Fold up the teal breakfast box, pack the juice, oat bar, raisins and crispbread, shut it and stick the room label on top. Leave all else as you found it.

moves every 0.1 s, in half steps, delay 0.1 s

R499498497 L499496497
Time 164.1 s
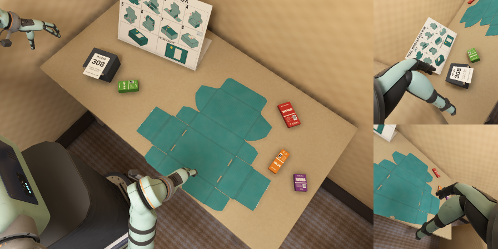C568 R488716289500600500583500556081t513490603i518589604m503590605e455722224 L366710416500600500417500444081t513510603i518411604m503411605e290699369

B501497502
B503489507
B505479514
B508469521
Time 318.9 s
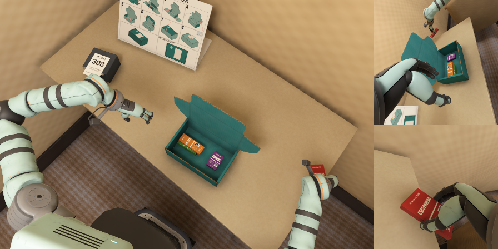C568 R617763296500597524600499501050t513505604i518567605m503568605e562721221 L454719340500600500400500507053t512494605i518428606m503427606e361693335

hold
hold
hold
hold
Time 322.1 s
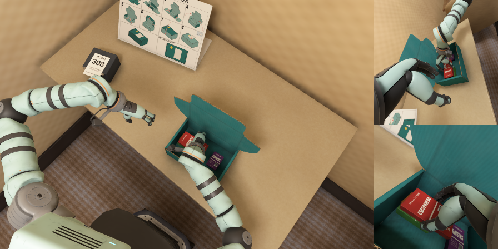C568 R501769336480597513556501583050t513505604i518567605m504568605e533735246 L455720339500600499400500508053t512494605i518428606m503427606e362693335

Rt502520498
hold
Rt502515499i499491499m499495500
Rt500505500i500497500m500498500
Rt500499500i500501500m500501500
Rt500499500i500501500m501502500
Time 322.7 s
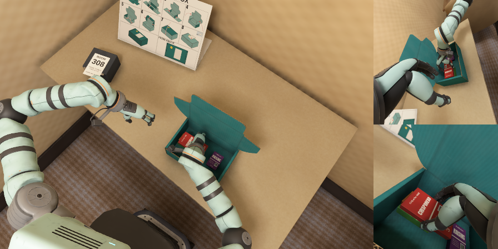C568 R501770336480597513556500583052t513504604i518568605m504568605e533736245 L455720340500600499400500508053t512494605i518428606m503427606e362693335

Rt500499500i500502500m500502500
Rt500498500i500502500m500503500
Rt500495500i500508500m500507500
Ri500508500m500507500
Rt500499500
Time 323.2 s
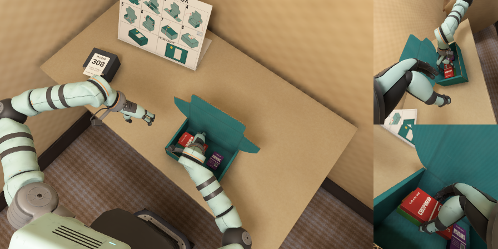C568 R501770336480597513556500583062t513499604i518574605m504574605e533736245 L455720340500600499400500508053t512494605i518428606m503427606e362693335

Rt500502500
hold
R501494498m499501500
R502484496
R500438496e512478512
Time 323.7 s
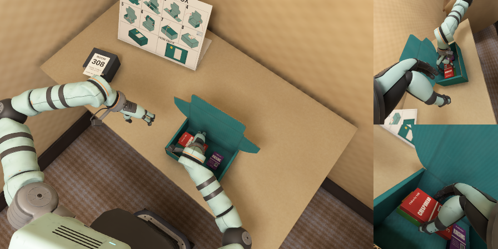C568 R501769337480597513556500583065t513500604i518578605m504578605e533735246 L455720340500600499400500508053t512494605i518428606m503427606e362693335

R499398497e515464523
R501424498
hold
R499494497
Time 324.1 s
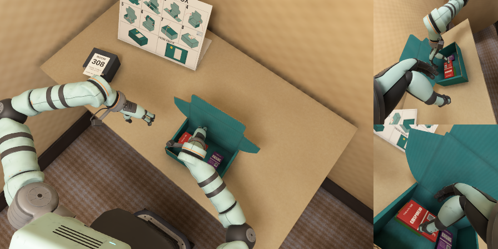C568 R501755336480597513556500583065t513500604i518578605m503578605e535730249 L455720340500600499400500508053t512494605i518428606m503427606e362693335

hold
R504488496504500500500t500504500i500496500m500497500 L506502496502502496500t500498500i500501500m500503500
R517454488515498501500t500510500i500491500m500491500 L532534494506516483500t500496500i500504500m500505500
R527416482528494503500t500514500i500487500m500488500 L561568490509530469500m500505500
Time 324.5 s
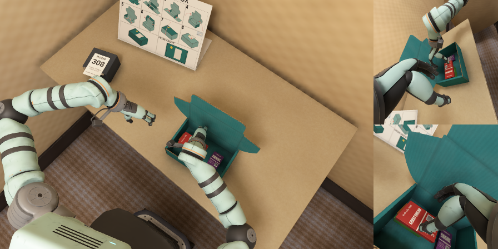C568 R502753336480597516556498583062t513502604i518576605m503577605e535730248 L457721340503600501401503510052t512493605i518428606m503429606e362694335

R535400479531494504500t500512500i500489500m500488500 L573584492511534461500t500496500i500504500m500505500
R536398478532494503500t500505500i500497500m500499500 L573588492513534460500t500496500i500504500m500505500
R536398478534494503500t501514498i499491499m500496499 L564588492513530464500t500496500i500505500m500506500
R535398479534494503500t500502500i500498500m500497500e541478462 L555586494511524470500t500496500i500505500m500506500
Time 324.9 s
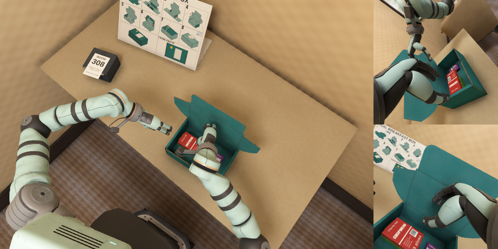C568 R509732333477590537552479583039t513514604i518565605m503566605e544728241 L473740338531595503411528536041t512488605i518433606m503435606e369718332

R538398486536494504500t500506499i500494499 L534582495505514480500t500496500i500506500m500506500
R544404497538492503500t499496501i500502501 L513574495503506490500t500496500i500506500m500506500
R551424523541492503500 L502546496t500495500i500506500m500506500
R556448545540492504500 L499514497t500495500i500506500m500506500
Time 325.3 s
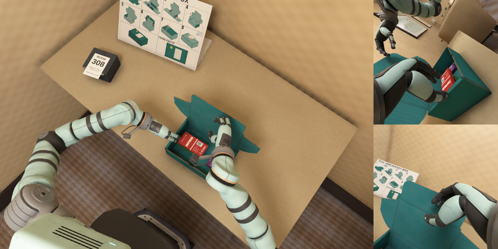C568 R518710332472576559549458577031t513519604i518561605m503563605e552724233 L479757338543590503419538545030t512484605i518440606m504443606e375734324

R537472534528496503500i500501500 L499500497502500501500t500495500i500506500m500506500
R513490511 Lt500494500i500506500m500506500
Lt500494500i500507500m500505500
R499496497 Lt500494500i500506500
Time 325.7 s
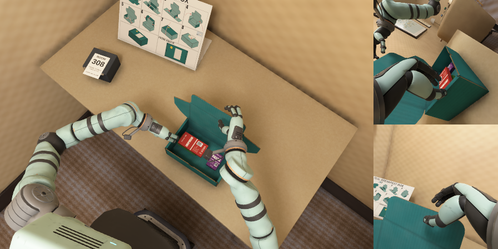C568 R524705339470565569547447570034t513516605i518563606m503563605e552725232 L479758338543590503419537546016t513477605i518447606m504450606e375736324

Lt500494500
L500496500t500494499
R496504503t500505500i500494500m500495500 L501500498t501494498i500504498m500502498
R491512513 L500508496t500498500i500500499m500500499
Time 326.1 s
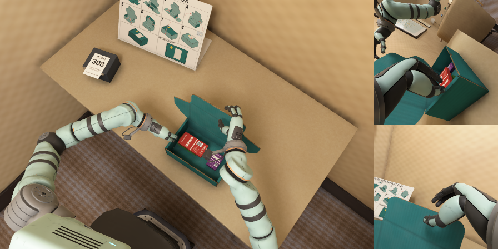C568 R524705339470565570548447570034t513516605i518563606m503562605e552725232 L479758338543590503419537546006t513470604i518452606m504452606e375736324

R488518519t500505500i500494500m500495500 L498512495i500499500
R488520521t500505500i500494500m500495500 L499512497m500499501
R488516519t500504500i500494500m500495500 L499512497
R494512513t500504500i500494500m500495500 L499510497
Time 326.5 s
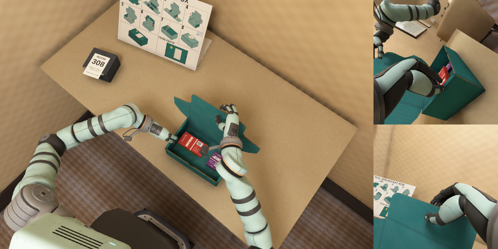C568 R522710343470565570548447570020t513523605i518555606m503556605e549727234 L479761337543590503419537546003t513468604i518452605m504452605e375737323

R496508507t500504500i500494500m500495500 L501510498
R498502504t500505500i500494500m500495500 L504510497
R500500500t500505500i500493500m500495500 L504510497t502505502
R501498498503500499500t500505500i500493499m500495500
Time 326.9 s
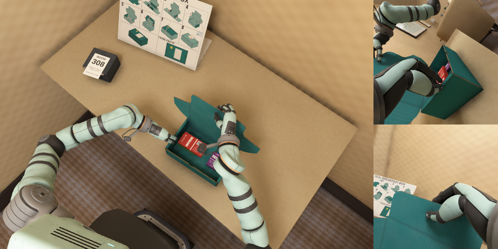C568 R521711345470565570547447570009t513527605i518548606m503550605e547728236 L479761337543590504419537546001t511465603i518452605m504452605e375737322

R502498496t500501500i500498499m500495500 Lt503507502
R502500496503500499500m500495500 Lt503508502
R500500496504500497500t500508498i500493498m500499499 Lt504509502
R499498493505500498500t501518493i499486495m501497497 Lt504509503
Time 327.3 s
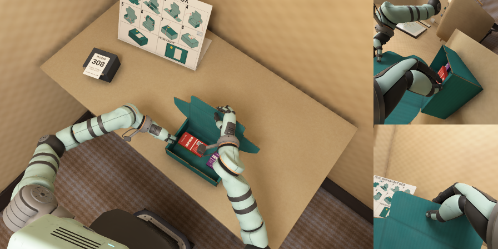C568 R520712345471564571547445569004t513528605i518546606m503544606e547729235 L479762337543590504419537546000t511465603i518452605m504452605e375737322

R497498492506500496500t502526489i498480492m501495496 Lt504510503
R496500489510500494500t502527487i497480490m500494496 Lt504511503
R494500486513500491500m500496498 Lt505511503
R491504482520500487500 Lt505512503
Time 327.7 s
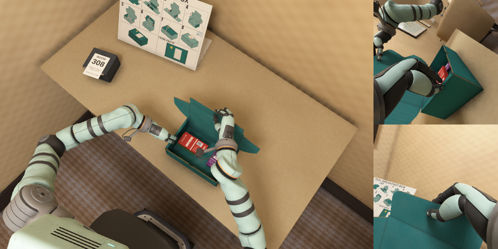C568 R519712343473561574545440566000t514531604i518543606m504541602e546732234 L479761337543590504419537546001t511466603i518452605m504452605e375737322

R489508477526500484500
R486514473529500481500 Lt505513503
R484522474532500480500 L504510497
R486530475533500478500 Lt506514504
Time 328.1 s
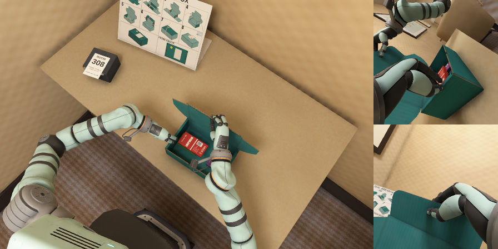C568 R516713338480549585536423553000t515532604i519544606m504541603e541741227 L479761337544590504419537546002t512467603i518452605m504452605e375737322

R488536479537500476500t500523489i497480490
R491540482537500476500t499521490i497479490m500494497 Lt507514503
R493544488534500477500
R495546491534502477500t499519491m501492495
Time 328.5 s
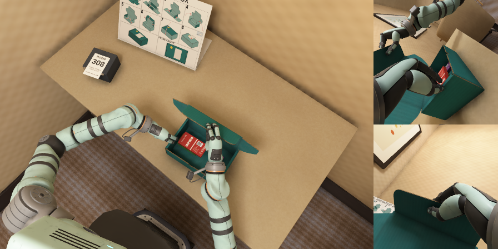C568 R513719333486528595520407530000t515535603i518545606m503544604e527755219 L479761337544590504419537546003t512467604i518452605m504452605e376737322

R500546496530502479500 Lt507515503
R501542498527500482500 Lt507515503
R502534501525500486500
R504526502520500487500t501523489i498483491
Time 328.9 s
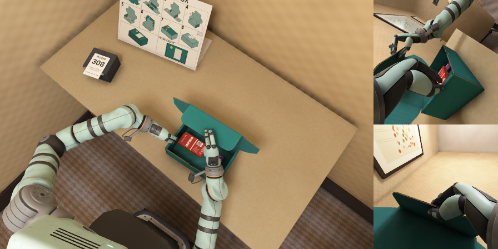C568 R512727332489507599505400508000t513533604i518542605m506543603e504762218 L479761337544590504419537546003t512467604i518452605m504452605e376737322

R504518502512500493500 Lt507516503
hold
R504502500t503523489i498485493
R504500500498500499500 Lt507517503
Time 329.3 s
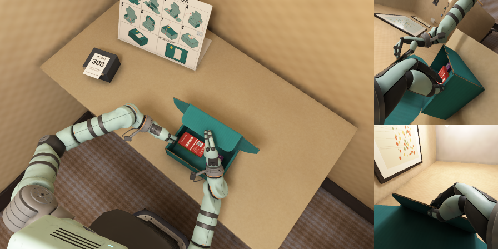C568 R512730333490499599500400500000t512532604i518541605m506544603e499762221 L479761337544590504419537546003t513468604i518452605m504452605e376737322

hold
Ri498484492m498490495
R504498497t501512496i499492497m499495498 Lt508524502i500494500m500494500
R503494495496500503500t501500500i501500500m501500500 L502512496t508531501i500489500m500489500
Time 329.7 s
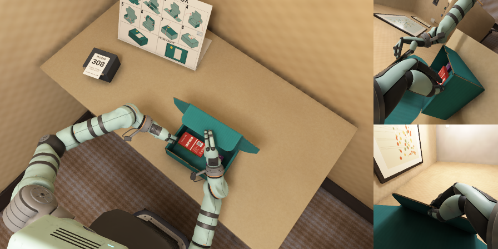C568 R512729333489500599500400500000t512532604i518541605m504544604e500762221 L479761337544590504419537546004t512468604i518452605m504452605e376737322

R500490491494500504500t500499500i500501500m503500500 L506504496t505529498i500485500m500485500
R495484484494500504500t500499500i500504501m501502500 L504490496t496503498
R494478459490502511500t500499500i500503500m501502500 L500484496t493491499
R496468422482502518500t500498500i500506501m501503500 L497476496t496488500
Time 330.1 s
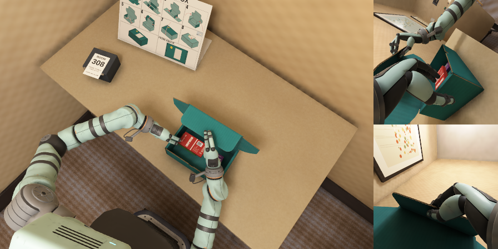C568 R512727330490504599503400505002t512530604i518544606m506546604e501763218 L480762337543590503419537546045t517495605i518437605m503437605e376738322

R508472412478502531500t500492499i500513499m500509500 L497458501492496498500t497493500
R526490435477506547500t500487500i500521497m499515501 L496436509479488496500
R540504460477508556500t500487500i499520497m498515501 L491440518465482494500t499498500
R545508473476510557500i500511499m498510501 L488466525453476490500
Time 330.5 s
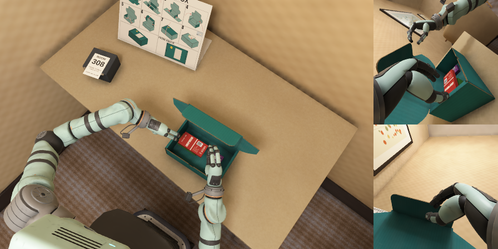C568 R515724315490518598531407521024t512521604i518558605m506557605e507765201 L479751338545589496417543536037t513486605i518436605m503436605e374734325

R545508477476512557500i500503501m498504500 L485486530447472489500
R546508476476510557500i500499501 L486494529446470491500
R546510474476510557500m499500500 L485498526446470491500
R546510474476512557500i500499500 L485500526447472489500
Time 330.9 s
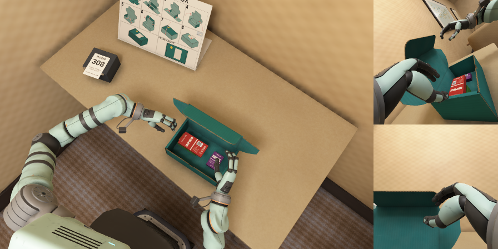C568 R525727310486531594569435532036t512515604i518565605m504564605e512764196 L476748344554579472417556498036t513485605i518436605m503436605e371735323

R546510474476512557500 L485500526447470489500
R546510476474510556500 L485500526447468489500
R555510483476510553500 L488498525449468490500
R570512494478512549500 L489494526451464491500
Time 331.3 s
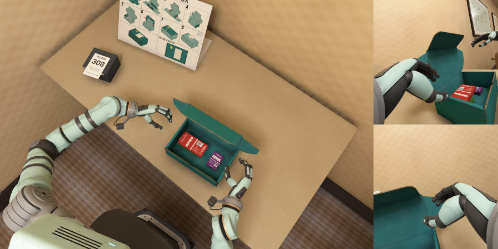C568 R535730305477539589591477534036t512515604i518564605m503564605e513763198 L473748350568560457427552456036t513485605i518436605m503436605e368738318

R584510515484512537500 L492490525454460493500
R597508539492508516500 L497484523458456495500
R579506539496506503500 L501480521468458497500
R538502519 L509478509479468498500
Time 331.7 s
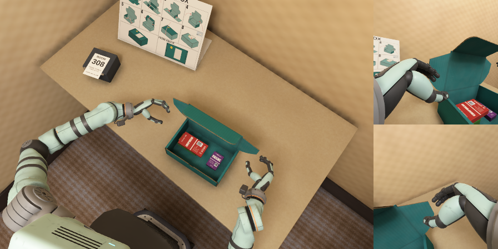C568 R554733310474542587596501529036t512515604i518564605m503564605e521760207 L472745357583543463448533421036t513485605i518436605m504436605e362736317

L508478502485474499500e492352579
R499496497 L498480508487474500500e509356567
L496480518483468503500e522388546
L504472520478456505500
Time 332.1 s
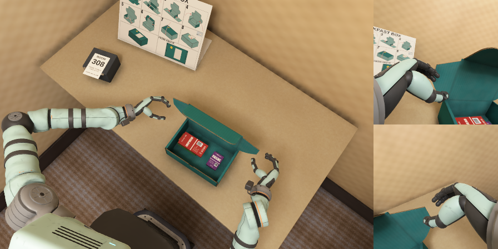C568 R557733311475543587596500527036t512515604i518564605m503564605e524758210 L474741359589538477467523409036t513485605i518436605m504436605e360709331

L509466522474446507500
L511464523473444509500
L511472514478454509500
L507486504488476507500
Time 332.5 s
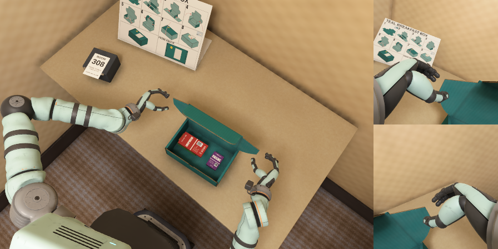C568 R557733311475543587596500527036t512515604i518564605m503564605e524759210 L475734366591540505504503400036t513485605i518436605m504436605e367692338

L504494497
hold
hold
hold
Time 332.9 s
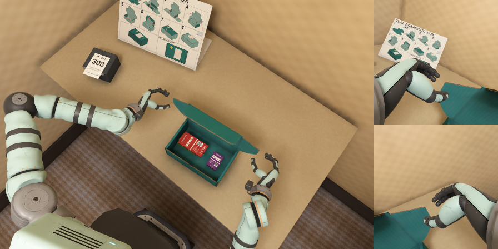C568 R557733311475543587596500527036t512515604i518564605m503564605e524759210 L476734366590543509510500401036t513485605i518436605m504436605e371690339

hold
R502498496 L502496496
L503496495
hold
hold
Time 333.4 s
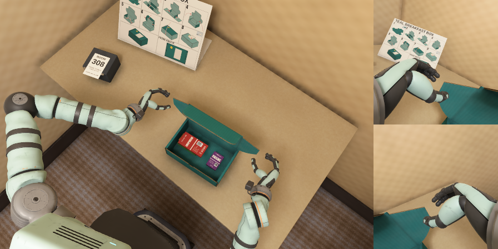C568 R557733311475543587596500527036t512515604i518564605m503564605e524759210 L476733366590543509510500401036t513485605i518436605m504436605e371690339

R493504510t501502500i500499500m500499500 L510506498t500498500i500502500m500502500
R486512524t501505500i500496500m500495500 L522514500t500495500i500505500m500505500
R485514530i500496500 L530514502t500495500i500505500m500505500
R488514532t500504500i500496500m500495500 L533514501t499495500i500505500m500505500
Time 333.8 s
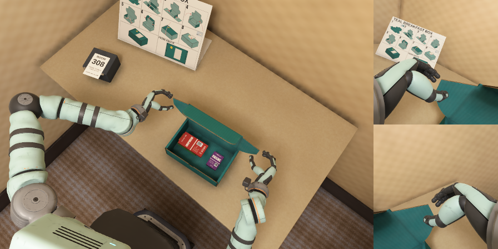C568 R555736315475543587596500527031t513517604i518562605m504561605e522759212 L480736366590543509510500401031t513482605i518439605m504439605e373692340

R491512527t500504500i500496500m500495500 L531512500t499495500i500505500m500505500
R492508521i500496500m500495500 L525508499t500495500i500505500m500505500
R493504510t500504500i500496500m500495500 L514502498t500495500i500505500m500506500
R495500502500502500500t500504500i500496500m500495500 L504500497t500495500i500505500m500506500
